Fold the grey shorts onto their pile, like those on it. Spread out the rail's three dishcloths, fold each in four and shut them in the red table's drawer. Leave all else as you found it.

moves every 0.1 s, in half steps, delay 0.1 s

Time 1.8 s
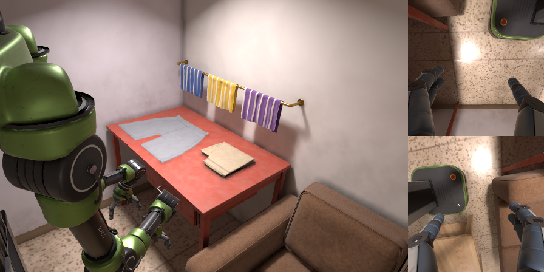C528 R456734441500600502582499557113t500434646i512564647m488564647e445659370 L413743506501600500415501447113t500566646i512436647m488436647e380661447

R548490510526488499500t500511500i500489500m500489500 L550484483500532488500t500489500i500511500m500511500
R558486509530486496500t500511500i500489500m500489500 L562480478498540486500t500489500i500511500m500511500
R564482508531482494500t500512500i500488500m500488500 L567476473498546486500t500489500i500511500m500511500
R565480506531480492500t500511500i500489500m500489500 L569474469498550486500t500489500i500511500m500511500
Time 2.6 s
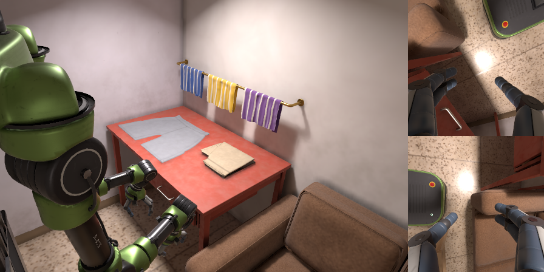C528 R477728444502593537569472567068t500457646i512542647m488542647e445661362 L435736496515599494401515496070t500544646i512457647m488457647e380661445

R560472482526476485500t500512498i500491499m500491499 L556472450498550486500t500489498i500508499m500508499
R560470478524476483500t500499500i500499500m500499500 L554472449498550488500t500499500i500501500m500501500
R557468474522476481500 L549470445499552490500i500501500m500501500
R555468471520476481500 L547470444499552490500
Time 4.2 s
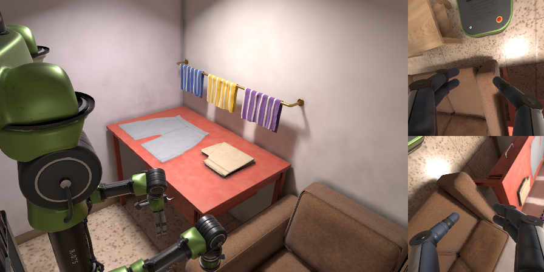C528 R511706417503574567495433574060t500461645i512538646m488538646e436662348 L462715454511596472473529592060t500539645i512462646m488462646e376662441

R519474425491474477500 L504466437503554496500
R516476423487474479500 L502468437503552496500
R514476420485474480500 L500468437503552496500
R512476418483474480500 L498468440505552495500
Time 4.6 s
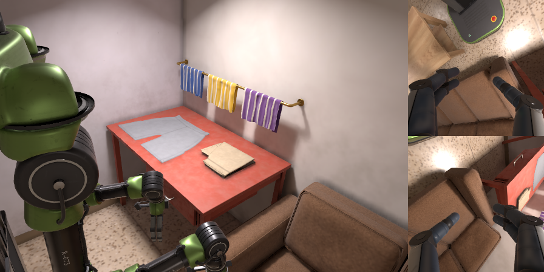C528 R515702403502577563474439575060t500461645i512538646m488538646e431661347 L463709443504596473504527596060t500539645i512462646m488462646e374662441

R507478414481476480500 L495468442505552495500
R503478413480476482500 L493466442507552495500
R500478409478476485500 L491466443507552495500
R496476408476476485500 L491466443507552495500
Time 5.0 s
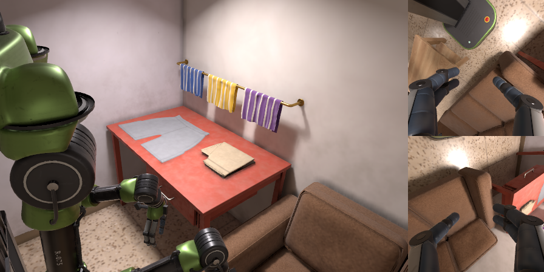C528 R516698388502584555456452576060t500461645i512538646m488538646e427661346 L462704433498597477535522591060t500539645i512462646m488462646e373662442

R494474408474478485500 L489466445507550495500
R492474404470478488500 L487466447507550493500
R487474403468478490500 L485466449509550493500
R485472401469478492500 L483466450509550493500
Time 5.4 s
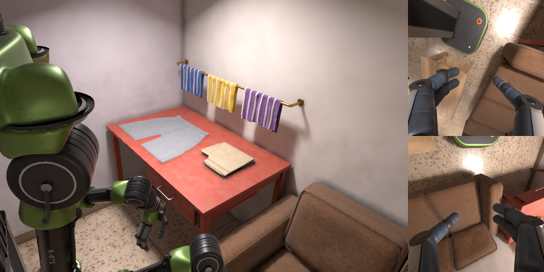C528 R516694371502591541442468575060t500461645i512538646m488538646e423660347 L461698423495598483563516576060t500539645i512462646m488462646e372661443

R481472400467480494500 L482464452511550493500
R477470400467480494500 L482464452511548493500
R473468403465482496500 L482464454511548493500
R472466407466484498500 L482466458511546493500
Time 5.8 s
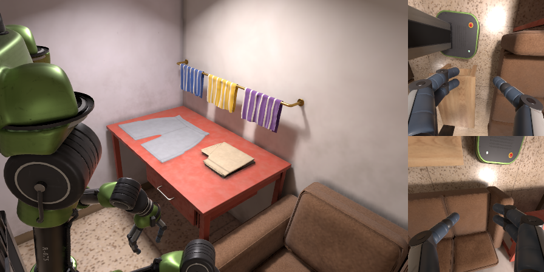C528 R513689352502597523431485571060t500461645i512538646m488538646e418659349 L458691415496600492583508555060t500539645i512462646m488462646e371661444

R473468417468486500500 L483470464509540493500
R475472431474488501500 L486474472507532493500
R479480448480492503500 L489480479505524495500
R485484466486496502500 L492486485504516498500
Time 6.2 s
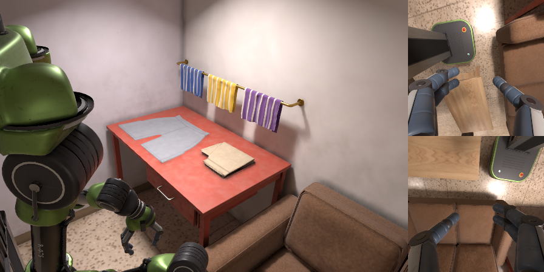C528 R508684337501600504425498566060t500461645i512538646m488538646e414658352 L455686408499600499595501532060t500539645i512462646m488462646e370661445

R491492481490498501500 L495494491502510498500
L498496496
hold
R498498500500500500500
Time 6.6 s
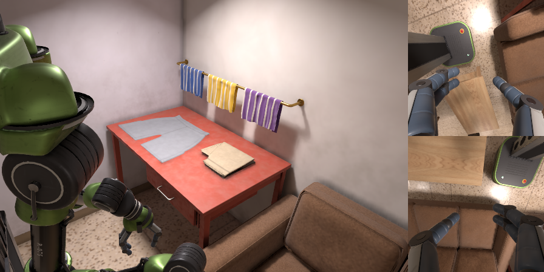C528 R507683334500600500425500566060t500461645i512538646m488538646e414658352 L455685407500600500596500528060t500539645i512462646m488462646e370661446

L498500500
hold
hold
hold
L496500501
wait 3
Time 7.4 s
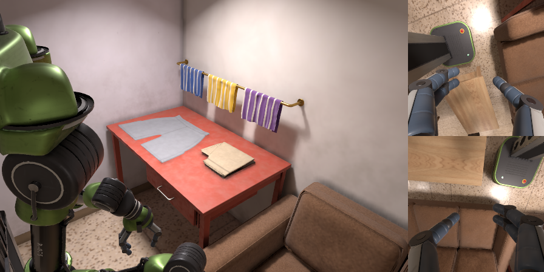C528 R507682334500600500425500566060t500461645i512538646m488538646e414658352 L454685407500600500596500528060t500539645i512462646m488462646e370661446

hold
B503504504
B507510510
B513517517
B518524524
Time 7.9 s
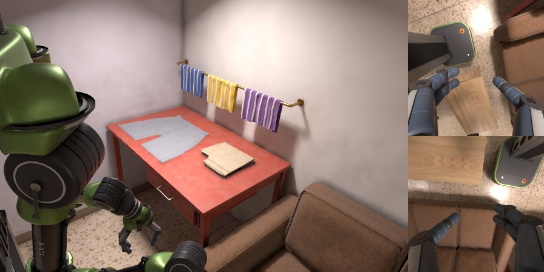C528 R508683337500600501424500565060t500461645i512538646m488538646e414658355 L454685409500600500596500529060t500539645i512462646m488462646e369661448

B523532530
B527538536
B531543542
R498498502 B534548547
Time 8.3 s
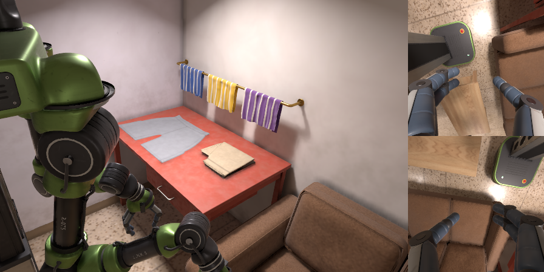C528 R512682363500600500418500558060t500461645i512538646m488538646e417658372 L452685431500600500593500537060t500539645i512462646m488462646e364661462

B536552550
B538555553
B540557555
B541558556
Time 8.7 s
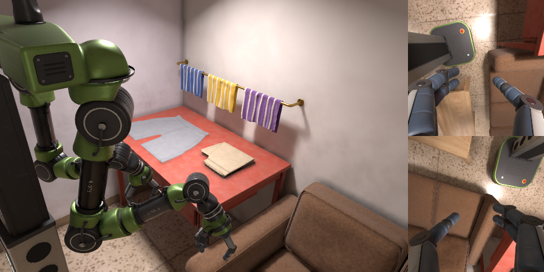C528 R513683408500600500411500545060t500461645i512538646m488538646e418658403 L445685466500600500586500550060t500539645i512462646m488462646e353661483

B540558557
B540558556
B539556554
B537553551
